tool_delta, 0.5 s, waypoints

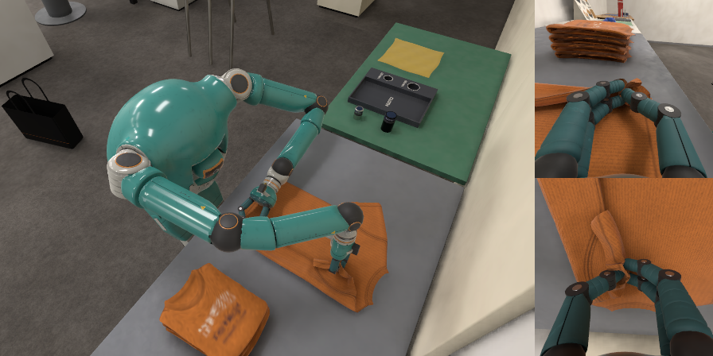R 209 968 442, 3 99 -10, 54 7 84, 0, tips 0 -7 142, 12 6 144, -12 7 144. L -72 961 576, -53 25 -81, -84 -2 54, 0, tips 0 5 142, 12 -7 145, -12 -5 144. Base. Camera 1000, 0 78 63, 100 0 0

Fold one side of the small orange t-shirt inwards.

R498504500500500500501t500519489i500486493m500486493 L498502496501501500500t500483490i500517492m500513493
